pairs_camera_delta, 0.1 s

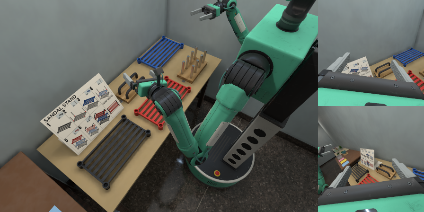R 224 -532 1079, -93 36 -7, -30 -61 73, 110. L -80 -127 743, -54 -57 62, 82 -20 53, 110. Base. Camera 1074, 0 -58 -82

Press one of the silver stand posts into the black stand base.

R: position x=+0 y=+0 z=+0 rotation rx=+0.0 ry=-0.1 rz=+0.0 | L: position x=-3 y=-27 z=+21 rotation rx=+1.5 ry=+3.4 rz=+1.3
